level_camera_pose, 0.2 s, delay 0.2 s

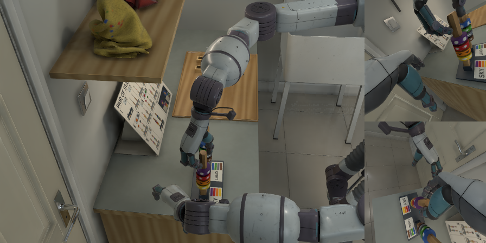R 30 985 908, 26 94 22, -73 34 -59, 37, tips 21 29 153, 34 87 155, 9 86 154. L -72 1080 757, -15 97 20, 57 25 -78, 119, tips 22 14 152, 30 -130 154, 6 -130 154. Base. Camera 1225, -3 67 74, 100 4 0
R507746477526594522427534441037t500500500i500500500m500500500 L482770439485597520557525422119t500500500i500500500m500500500 B500500500

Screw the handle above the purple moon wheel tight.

R508746477526594522428534440032t500505500i500496500m500497500
